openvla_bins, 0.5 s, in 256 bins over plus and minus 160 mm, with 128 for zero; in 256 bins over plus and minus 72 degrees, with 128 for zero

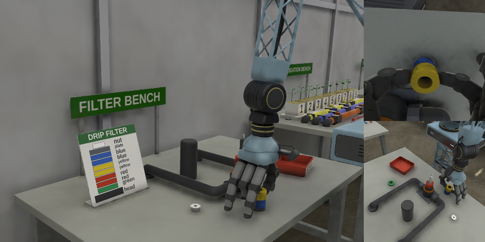R 209 207 1009, -1 98 21, -69 14 -71, 38, tips 0 -31 158, 30 95 176, 0 30 160, -30 95 176. Camera 448, 1 -98 -21

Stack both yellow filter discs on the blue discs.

128 127 128 128 128 128 74 128 123 129 128 128 128 128 134 129 128 128 128
